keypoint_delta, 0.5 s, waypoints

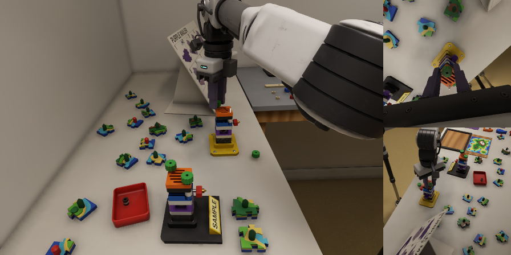R 54 256 556, -1 100 1, 63 0 78, 26. Base. Camera 386, -3 51 86, 100 5 0

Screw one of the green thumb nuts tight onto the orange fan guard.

R499500501553501494450501503 B500500500
